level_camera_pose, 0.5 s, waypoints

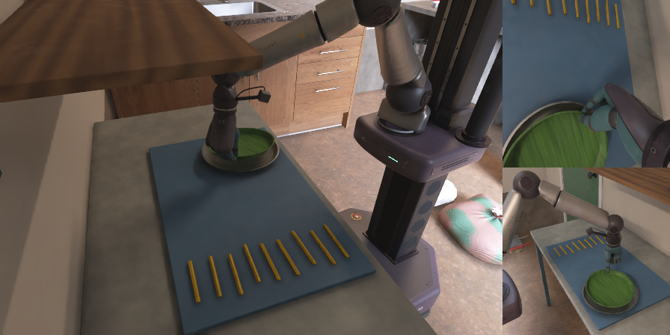R -50 516 765, 16 89 43, -31 46 -83, 0, tips 15 41 125, 16 54 126, 6 45 63, -10 43 56, -22 42 51. Base. Camera 586, 0 59 81, 100 1 0
R487629441516589543469546417000t500500500i500500500m500500500r500500500l500500500 B500500500

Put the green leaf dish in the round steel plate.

R488637441508597521466523409000t503512496i502490496m500500501r500499500l501499500
